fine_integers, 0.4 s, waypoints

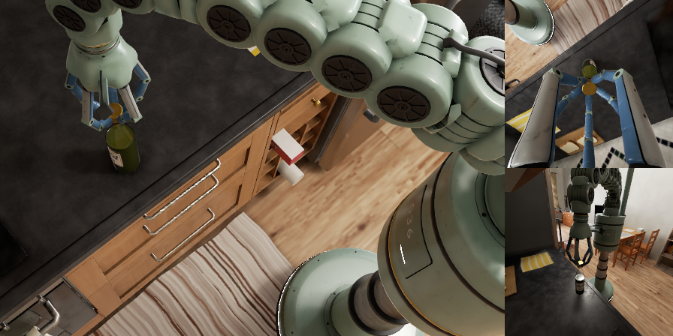R 631 -163 209, 1 0 -100, 75 -66 1, 23, tips 0 -15 190, 16 -5 191, 11 15 191, -11 15 190, -16 -5 191. Camera 461 275 1045, -7 -39 -92, -99 -5 10
63076,-16322,20949,28648,12852,170,2276,0,-1549,19038,1623,-527,19088,1114,1533,19064,-1076,1481,19034,-1552,-504,19062

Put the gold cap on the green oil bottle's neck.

62920,-16264,20037,31404,-259,73,4104,0,1742,17436,-3080,1274,16203,-1786,-2666,16064,2021,-2315,16244,2845,1095,16565
